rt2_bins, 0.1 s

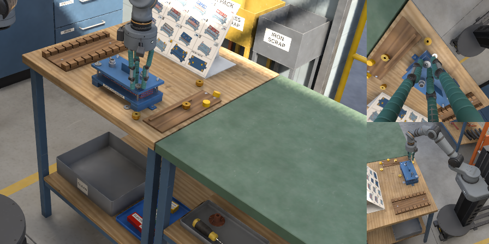R 444 -450 964, -1 0 -100, -100 0 1, 26. Base. Camera -559 -1476 1812, 64 52 -57, 68 -73 10

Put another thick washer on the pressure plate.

0 128 128 126 128 128 128 222 128 128 128
